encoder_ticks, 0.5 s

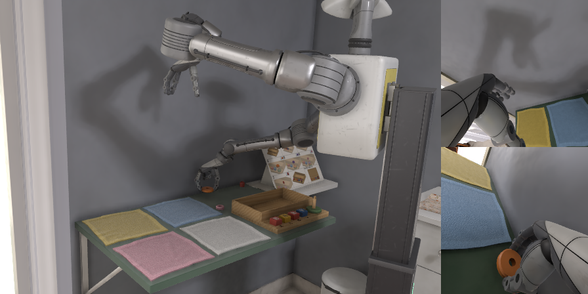R joints 37 36 -41 60 58 -40 -9, 749 -340 55, 0 0 -100, 90 43 0, 49, tips 13 16 134, 26 82 135, 7 81 135, -11 45 61. L joints 98 38 -68 83 -112 85 -114, 675 -17 528, 0 0 -100, -100 0 0, 104, tips 9 10 133, 25 -112 135, 6 -113 135, -11 -113 131. Torso joints 887. Base. Camera -195 1266 669, 47 -86 -22, -87 -49 4
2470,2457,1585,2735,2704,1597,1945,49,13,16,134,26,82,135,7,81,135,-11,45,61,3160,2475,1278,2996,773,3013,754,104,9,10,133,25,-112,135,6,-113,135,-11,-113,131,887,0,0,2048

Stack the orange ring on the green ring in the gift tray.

2366,2622,1612,3052,2721,1518,2006,35,14,38,131,25,70,133,7,71,132,-11,46,60,3160,2476,1278,2996,772,3013,753,104,9,10,133,25,-112,135,6,-113,135,-11,-113,131,887,0,0,2048
